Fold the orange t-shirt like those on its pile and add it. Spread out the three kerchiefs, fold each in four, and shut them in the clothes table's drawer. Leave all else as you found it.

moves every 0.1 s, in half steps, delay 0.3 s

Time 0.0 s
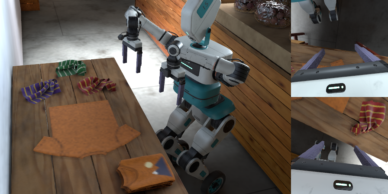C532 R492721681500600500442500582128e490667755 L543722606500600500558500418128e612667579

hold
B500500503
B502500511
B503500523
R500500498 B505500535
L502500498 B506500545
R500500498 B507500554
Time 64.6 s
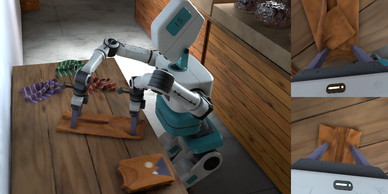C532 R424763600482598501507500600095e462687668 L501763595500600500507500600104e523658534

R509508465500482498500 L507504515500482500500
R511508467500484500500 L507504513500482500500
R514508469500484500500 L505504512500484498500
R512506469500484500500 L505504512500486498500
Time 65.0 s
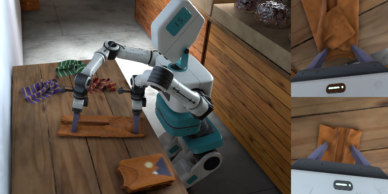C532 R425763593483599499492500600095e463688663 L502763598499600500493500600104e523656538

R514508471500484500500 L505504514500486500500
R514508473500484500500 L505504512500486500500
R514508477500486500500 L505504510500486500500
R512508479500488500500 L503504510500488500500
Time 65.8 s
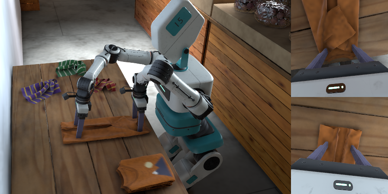C532 R430763582483598495471500596095e465690656 L504763603499600500472500596104e523653544

hold
hold
R502484500502506496500 L498480496500508500497
R500464502502514494500 L496458494500516498495
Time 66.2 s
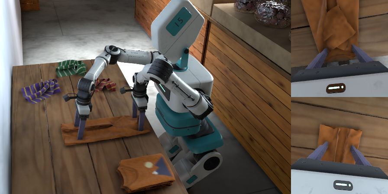C532 R431763580483598494469500595095e465690655 L504763604499600500469500595104e523653545

R498458502502520496500 L491454491500518498494
R496466504502520494494 L489464489500520500500
R497476508499524492500 L483474483500524504500
R497484512497528490488 L476480476503528508500
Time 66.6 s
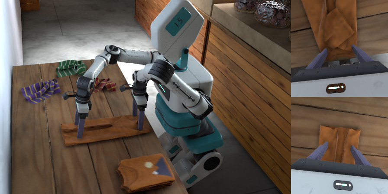C532 R430758580485599496476500597096e466688653 L503757603500600500476500597105e525653540

R493488517497530488500 L469484466503530508500
R492490521499530488495 L463486459501530508500
R492492525499530488500 L456486453501528510482
R490492527499530488494 L452486450501530510476
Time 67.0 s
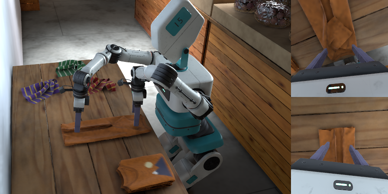C532 R430753582491600498495502600084e467687652 L499751599496600502496498600100e528655532

R488492527497530488500 L448490446501530508500
R488494525497530488494 L445492444501530508494
R490496525499530488500 L443492442501530510500e517526459
R492496523499530488495 L441492444501530510493e515526465
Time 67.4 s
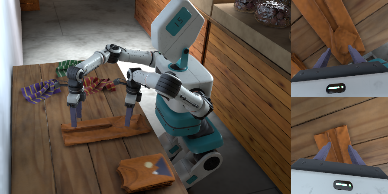C532 R428751588500600498518502598073e466688654 L489748588490599504519498598075e531660521

R494498521497530488500 L440494449501530510500e510530469
R493500517497530490495 L440498453501530510495e504532474
R495500508497530490500 L441500461503530508500e498530480
R492500503495530490495 L437500467505530508496
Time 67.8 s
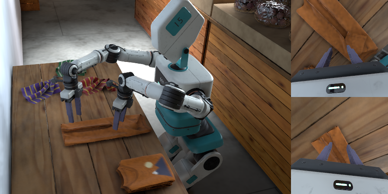C532 R425749593508600495541501591062e465689657 L477747576485599508541499591062e534667512

R490504499493530492500 L432504473505532508500
R488506497493532492496 L428508480505532508495
R485508493491530493500 L424510484506530506500
R483508491491530493495 L423510488507530508496
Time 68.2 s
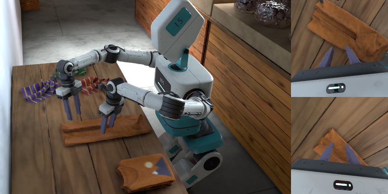C532 R424750595513599490558500581052e464690658 L465747568483597514558499581053e533672509

R483510491493532492500 L425514490507530508500
R483510489494530494497 L427514494505530508497
R485512489494528494500 L431516495504530506500
R485512489494528494500 L440516497504528506500
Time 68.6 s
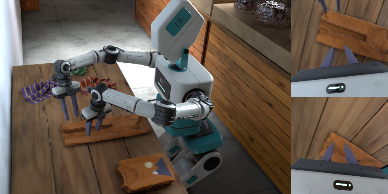C532 R421751593516597480578500563043e463693659 L447749564483596524578498563044e523683512

R487514489494524496500 L446518496502524504500
R489516487494520498500 L448522498500520504500
R489520487496518500500 L452526502498518502500
R487522489498518500500 L460526501498516502500
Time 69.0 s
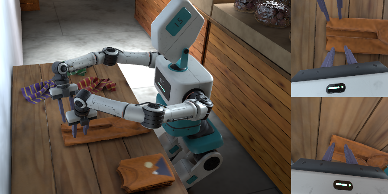C532 R417754591515595472590499545040e462695661 L433752562486594531590499544041e513691520

R491514493498512500500 L476514502500510502500
L490504501
L498500500498500500500
hold
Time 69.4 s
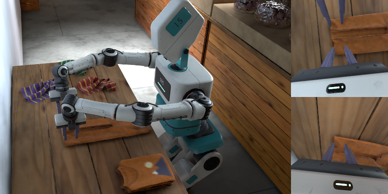C532 R415758588512594469594500533040e462697662 L424757563489594533594499533041e506696530

hold
R502506502 L502506500
R502512502 L502514500500500502500
R502516504 L502518502
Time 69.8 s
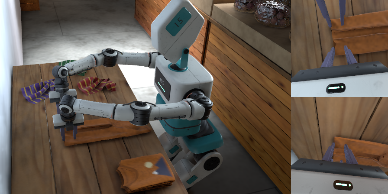C532 R415758588511594468595500531040e461698662 L423758563490594532595500531041e505696532

R502514504 L502516502
hold
R500502500
hold
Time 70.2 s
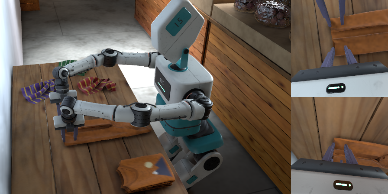C532 R415761588511594468595500532040e461699664 L423761563489594532595500531041e505698530

L500502500
hold
hold
hold
L500502500
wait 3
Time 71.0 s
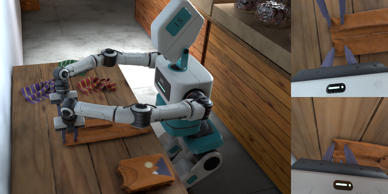C532 R415761589511594468595500532040e461699664 L423761563489594532595500531040e505698530

R500502500
R500504500 L500504500
R500506500
R500506500 L500504500
R500506500 L500506500
R500506500
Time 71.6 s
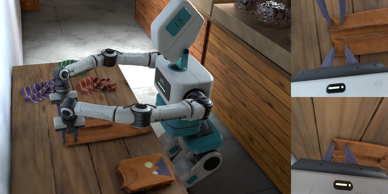C532 R415762588511594468595500532040e461699664 L423762563489594532595500531041e505698530

R500506500500500500495 L500506500500500500494
R500508500
hold
L500508500
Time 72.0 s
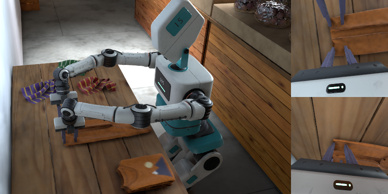C532 R415762589510594468595500531040e461699664 L424762563489594532595501531040e505698530

hold
R500510500
R500510502500500498495 L500508500500500498496
R502508502 L502508500
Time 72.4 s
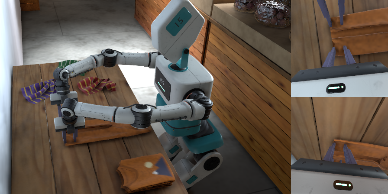C532 R415762588510594467595501531035e461699664 L424762563488594532595501531035e506698530

R504508502502500498495 L502508500500500500495
R506508502 L504510502
R504510502502500500495 L504508502500500498495
R504510504 L506508502
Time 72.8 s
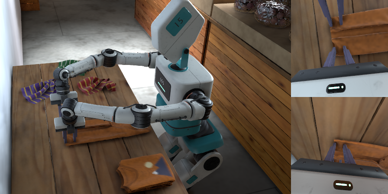C532 R415762589511594467595500531026e461699665 L424762563489594532595501531026e505698530

R504508504500500498495 L504510500500500500495
R506510504 L504508500
R506510502502500500495 L504508500500500498495
L506510502
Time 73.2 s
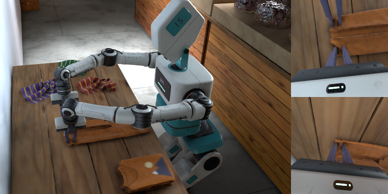C532 R416762589510594467595500531016e460699666 L425762563489594532595501531017e506698529

R504510502502500498496 L506510502500500498496
R506510504 L506508502
R506512504500500498495 L504508502
R506512502502498500495 L506508502
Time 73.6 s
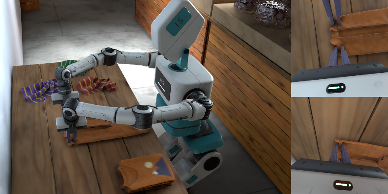C532 R417762589510594467595500531009e460699667 L426762564488594532595501532009e507698527

R506512502 L506508502
R508510503502500498500 L506508500
hold
hold
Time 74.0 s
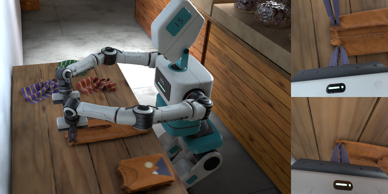C532 R418762589510594467595501532006e460698668 L426762564488594532595501532009e508697526

L502510500
hold
R502512502 L502508500
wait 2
R504488504 L504484500
R506464504 L506462500
R508450503 L506448502
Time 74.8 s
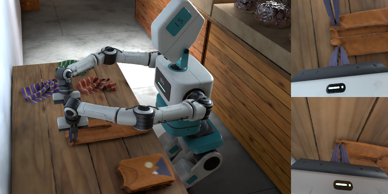C532 R418762590510594467595501531006e460698669 L427762564488594532595501532009e508697526

R510448503 L510448503
R512452503 L514452503
R516454505 L516454505
R519456507 L519456507
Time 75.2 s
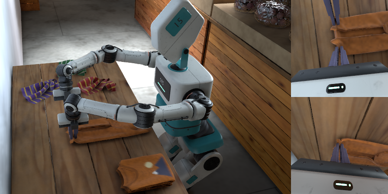C532 R420754591511594468595500531006e460694670 L428754564489594532595500532009e509693525

R523458508 L523458508
R527460508 L525460508
R529462508 L529462508
R529462510 L531464510
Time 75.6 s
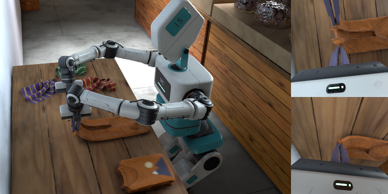C532 R423744592511594468595500531006e461689674 L432744565489594532595500532009e512687523

R531464510 L531464510
R533468511 L533468511
R537470511 L537470511
R537472511 L539472511e525476484
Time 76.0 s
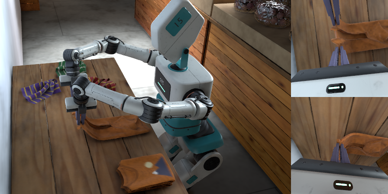C532 R430736594510594467595500531006e462684679 L438736567489594532595500532009e516683520

R539474513 L539474513
R541476513 L539478515
R541478513e510480525 L541480513
R543480513 L543480513
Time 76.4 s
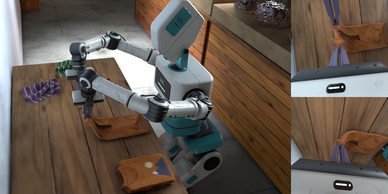C532 R438729596510594468595500531006e464680685 L446729570489594532595501532009e521678516

R541484513 L541482513
R525492508 L525490508
R506498504 L508498503
hold
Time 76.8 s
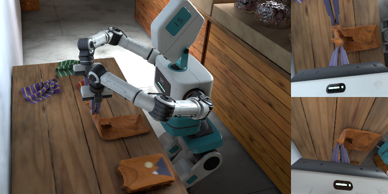C532 R446725599510594467595500531006e465677689 L454725573489594532595501532009e525676513

R500500500
hold
hold
B499500500
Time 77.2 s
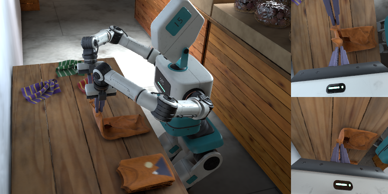C532 R449724600511594467595500531006e466677691 L458724574489594532595500532009e527675512

B490500500
B476500500
B461500500
B454500500
B455500500
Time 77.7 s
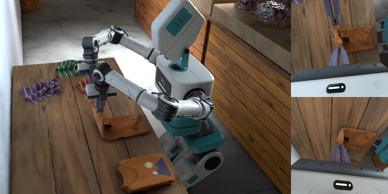C532 R453724601511594468595499531006e470677692 L461724575490594532595500531009e531675514

B465500500
L498502498 B481500500
hold
hold
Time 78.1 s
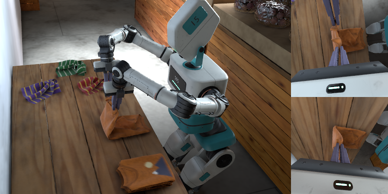C532 R471724607511594467595500531006e488677698 L480723581489594532595500531009e549675520

hold
hold
hold
hold
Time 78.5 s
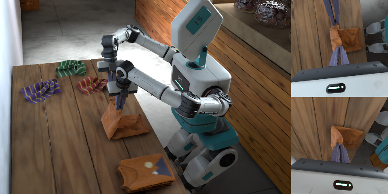C532 R472724607511594468595500531006e489677699 L480724581489594532595500532009e550675520

hold
R502500500 L502500500
R514506503498500502500 L514506505498500502500
R527512508498500506500 L527512508498500506500
R533514509499500508500 L531516510499500508500
R531518510497500508500 L529518510499500508500
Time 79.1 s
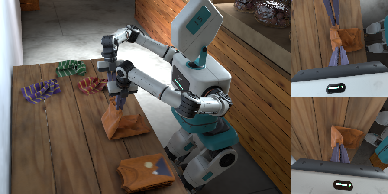C532 R473725608510594467595501532006e489677700 L482724582489594532595501531009e551675519

R529520510496500506500 L529520510498500506500
R529520508498500506500 L529520510496500506500
R529520506498500506500 L529520508496500506500
R527522508498500506500 L527522508498500506500
